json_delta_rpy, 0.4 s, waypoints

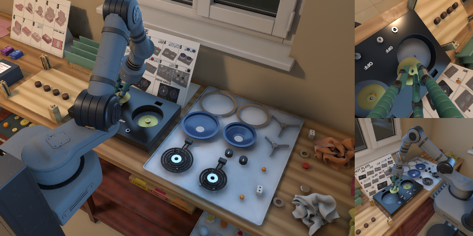R 551 183 106, -4 44 -90, -4 90 44, 27. Base. Camera -228 -544 982, 62 35 -70, 50 -87 1

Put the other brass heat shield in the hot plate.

{"arm": {"position": {"x": -21.2, "y": 63.1, "z": -19.7}, "rotation": {"roll": 3.7, "pitch": -1.2, "yaw": 10.9}, "grip": 0.15}}
